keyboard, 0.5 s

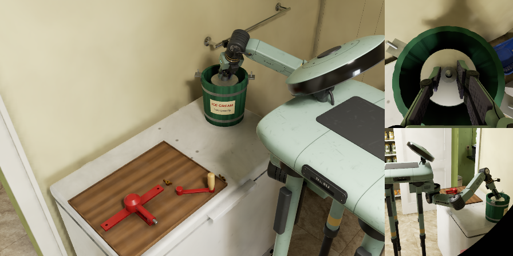R 102 849 1431, -16 84 51, 95 0 30, 29. Base. Camera 1067, -3 62 78, 100 4 0

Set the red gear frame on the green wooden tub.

> r1 z22
